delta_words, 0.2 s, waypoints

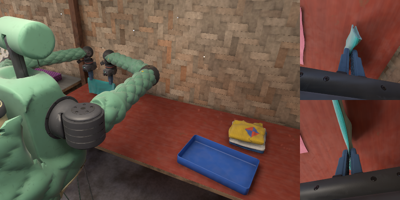R -292 709 1529, -2 100 2, 43 -1 90, 6. L -457 709 1607, 3 100 -1, 44 0 90, 6. Base. Camera 1644, 0 49 87, 100 0 0

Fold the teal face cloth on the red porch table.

R right 21 up 6 away 1 cw 1 open 1 L right 23 up 5 away 3 cw 1 open 1 B500500500
